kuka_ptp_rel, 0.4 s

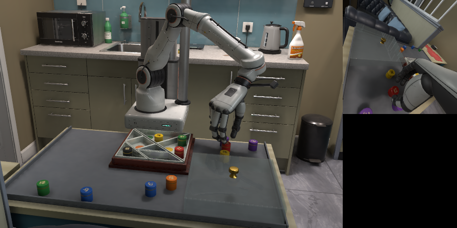R joints -55 25 92 -64 87 87, 501 392 854, 0 -1 -100, 74 -67 1, 42, tips 21 35 177, 34 98 178, 9 98 178, -14 57 94, -30 55 85. Torso joints 373. Base. Camera 1637 336 1363, -93 -13 -36, -15 99 2

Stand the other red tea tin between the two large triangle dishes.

PTP_REL {A1 -0.01, A2 0.31, A3 0.09, A4 0.07, A5 -0.38, A6 0.41}
GRIP(42.1)
